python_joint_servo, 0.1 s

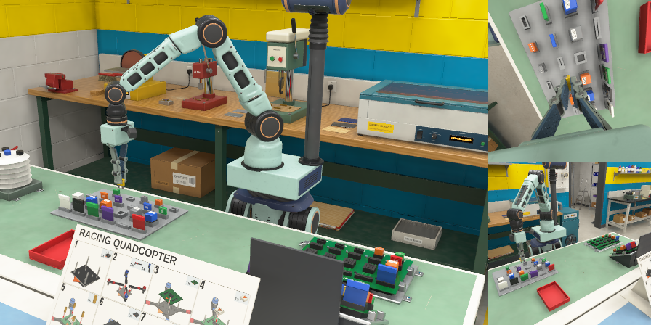R joints 38 26 -9 102 5 52 -141, 370 -347 124, 1 0 -100, 100 2 1, 7. Torso joints 371. Base. Camera 1628 828 744, -83 -47 -32, -50 87 2
arm.servo_j([0.672, 0.452, -0.159, 1.782, 0.091, 0.909, -2.459])
arm.gripper.move(0.007)
torso.move(0.371)
base.move(0.000, 0.000, 0.000)

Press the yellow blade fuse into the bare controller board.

arm.servo_j([0.592, 0.377, -0.142, 1.903, 0.076, 0.868, -2.362])
arm.gripper.move(0.000)
